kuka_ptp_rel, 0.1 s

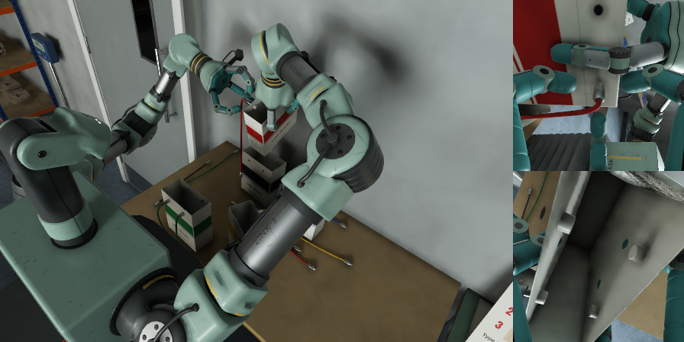R joints 131 16 -103 84 -94 87 -43, 559 0 1338, 42 20 -89, -4 -97 -24, 63, tips 0 -50 146, 30 18 145, -26 23 145. L joints 72 26 -21 93 -102 99 -48, 515 57 1365, 4 -96 -27, 9 -26 96, 48, tips 0 32 133, 28 -16 132, -27 -16 132. Torso joints 452. Base. Camera -44 -408 1801, 59 44 -68, 64 -76 6

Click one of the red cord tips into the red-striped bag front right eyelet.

R: GRIP(48.6)
L: PTP_REL {A1 0.04, A2 0.11, A3 0.03, A4 -0.07, A5 0.09, A6 0.09, A7 -0.09}
L: GRIP(48.3)
